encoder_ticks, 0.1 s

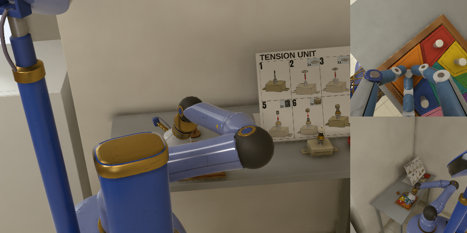R joints 126 73 90 141 112 -54 -86, 304 -181 36, 35 24 -91, 13 -97 -20, 11, tips 0 -13 146, 12 7 146, -12 6 146. Torso joints 470. Camera -951 113 994, 82 -22 -52, -29 -95 -7
3481,2878,3078,3654,3317,1434,1069,11,0,-13,146,12,7,146,-12,6,146,470

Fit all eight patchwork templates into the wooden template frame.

3479,2878,3073,3655,3312,1438,1072,0,0,-10,145,6,3,143,-6,4,143,470
